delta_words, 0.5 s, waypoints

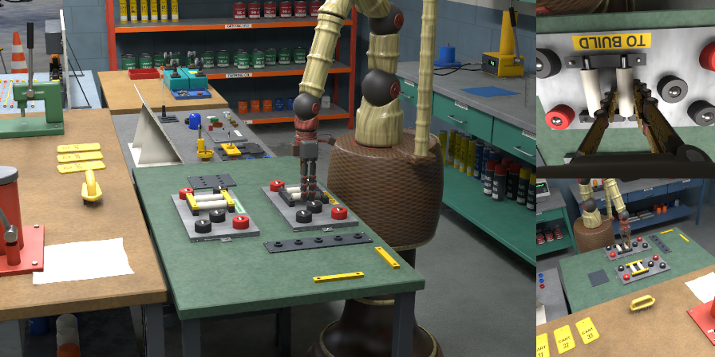R 117 792 2304, 0 100 1, 26 1 -97, 27. Base. Camera 832, 0 31 95, 100 0 0

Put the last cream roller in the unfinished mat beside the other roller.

R down 2 tipaway 0 open 11 B500500500
